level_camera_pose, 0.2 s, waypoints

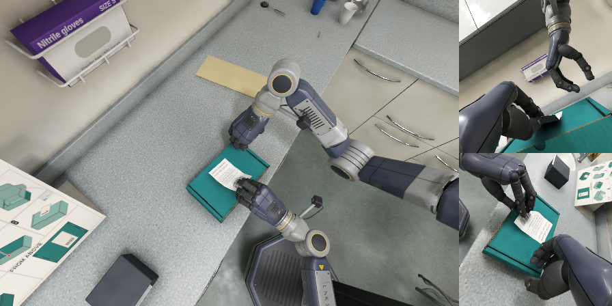R 99 569 294, 13 97 21, -72 24 -65, 25, tips 15 27 125, 21 67 126, 4 66 125, -12 68 122, -27 70 109. L 82 587 162, -60 54 58, 48 83 -28, 0, tips 15 -42 123, 21 -49 125, 5 -54 125, -12 -44 119, -28 -49 109. Base. Camera 694, 6 91 40, 100 -6 0
R525642324513597521428524435025t500500500i500500500m500500500r500500500l500500500 L520647290440554558548583472000t500500500i500500500m500500500r500500500l500500500 B500500500

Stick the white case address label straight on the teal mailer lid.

R517645315513597521428524435025 L519649290440556558549582472000t509467480i497528484m500518489r500502499
